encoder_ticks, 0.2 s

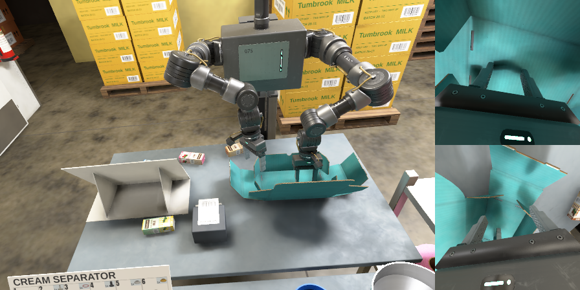R joints 107 11 -117 107 -58 5 63, 492 -74 927, 7 9 -99, -85 -52 -10, 90. L joints 88 17 -118 105 -62 -20 -5, 491 138 796, 19 0 -98, -1 -100 0, 59. Torso joints 732. Base. Camera 1298 -145 1685, -77 -7 -63, -1 100 -9
3261,2176,712,3263,1390,2104,2760,90,3045,2244,705,3243,1347,1821,1994,59,732,0,0,2048

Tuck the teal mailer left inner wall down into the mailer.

3235,2168,728,3234,1359,2108,2926,102,3034,2244,700,3231,1352,1821,1990,59,731,0,0,2048
